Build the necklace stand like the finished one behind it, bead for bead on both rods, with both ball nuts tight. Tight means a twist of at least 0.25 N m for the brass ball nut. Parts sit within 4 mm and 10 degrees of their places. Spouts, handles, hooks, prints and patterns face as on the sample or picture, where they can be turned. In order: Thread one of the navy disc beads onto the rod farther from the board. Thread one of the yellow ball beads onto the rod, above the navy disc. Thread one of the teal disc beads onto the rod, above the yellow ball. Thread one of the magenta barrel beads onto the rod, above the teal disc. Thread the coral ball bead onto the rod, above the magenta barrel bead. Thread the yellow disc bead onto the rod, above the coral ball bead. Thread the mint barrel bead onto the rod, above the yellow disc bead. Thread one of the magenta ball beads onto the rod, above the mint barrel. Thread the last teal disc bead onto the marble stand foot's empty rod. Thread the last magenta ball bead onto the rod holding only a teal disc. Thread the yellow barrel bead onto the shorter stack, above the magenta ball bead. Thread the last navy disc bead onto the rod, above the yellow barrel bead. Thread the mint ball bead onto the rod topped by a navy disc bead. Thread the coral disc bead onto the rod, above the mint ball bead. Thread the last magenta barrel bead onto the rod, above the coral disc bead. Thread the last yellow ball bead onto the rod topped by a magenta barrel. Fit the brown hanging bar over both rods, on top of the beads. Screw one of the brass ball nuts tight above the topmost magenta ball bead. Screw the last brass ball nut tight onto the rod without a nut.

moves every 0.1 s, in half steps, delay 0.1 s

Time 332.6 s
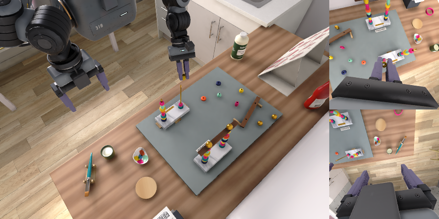C557 R440618339500600500423500437094e410559409 L508667394509587451401500483015e540592490

L494504498500502500500
L500504500
L502504501
L500504500
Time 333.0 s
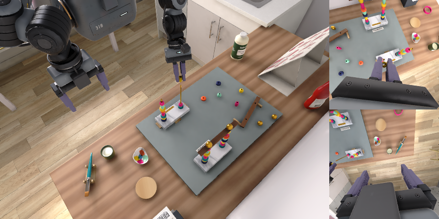C557 R440618339500600500423500437094e410559409 L505668393508587451401500484015e539592488

L500502500
hold
hold
L501500492
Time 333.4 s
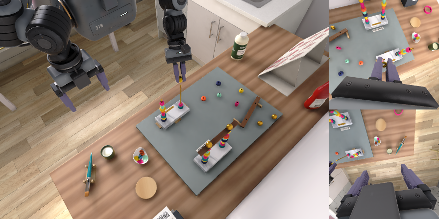C557 R440618339500600500423500437094e410559409 L505668393508587451401500484015e539593488

L502500486
L501502483
L501504487
L501506492
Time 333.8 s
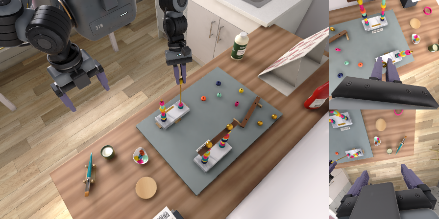C557 R440618339500600500423500437094e410559409 L506668390508587451401500484015e538593486

L500506496
L501510498
L500516500
L500528500
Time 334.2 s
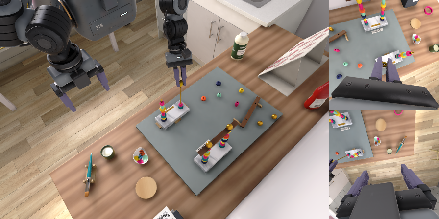C557 R440618339500600500423500437094e410559409 L506670390508587451401500484015e538594485

L500540500
L500562500
L500580500e506534485
L500590500
